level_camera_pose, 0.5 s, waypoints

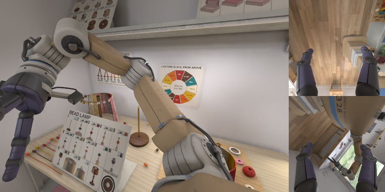R -198 135 109, 14 59 -79, 44 -75 -49, 126, tips 0 -74 146, 0 74 147. L -511 297 -284, 0 100 0, 36 0 93, 126, tips 0 75 146, 0 -74 147. Base. Head -69 19. Camera 550, 0 33 95, 100 0 0
R450534277514559421544425451126t500500500i500500500 L372574179500600500536500593126t500500500i500500500 B500500500 E500500

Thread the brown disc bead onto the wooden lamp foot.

R465531304488537408579448469126 E500501
